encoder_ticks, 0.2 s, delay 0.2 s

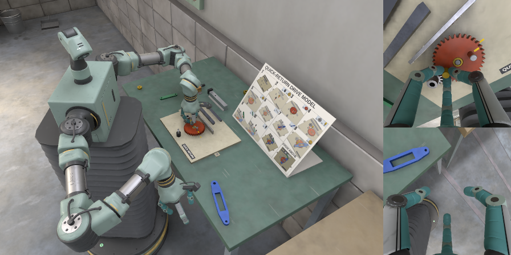R joints 83 75 -73 129 -143 117 -40, 422 -394 134, 30 -15 -94, -60 -79 -7, 75, tips 0 -46 147, 39 23 146, -39 22 146. L joints 77 40 -82 118 -139 118 -31, 426 168 33, 0 3 -100, 36 -93 -2, 9, tips 0 11 146, 13 -8 146, -10 -6 146. Torso joints 368. Base. Camera 487 -923 1057, -4 71 -70, 100 4 -1
2996,2903,1214,3516,416,3377,1597,75,0,-46,147,39,23,146,-39,22,146,2924,2502,1114,3396,463,3386,1693,9,0,11,146,13,-8,146,-10,-6,146,368,0,0,2048

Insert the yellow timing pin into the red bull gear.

2996,2905,1214,3517,416,3377,1598,75,0,-46,147,40,23,146,-39,23,146,2923,2502,1114,3397,463,3385,1694,20,0,18,147,18,-11,147,-15,-9,146,368,0,0,2048
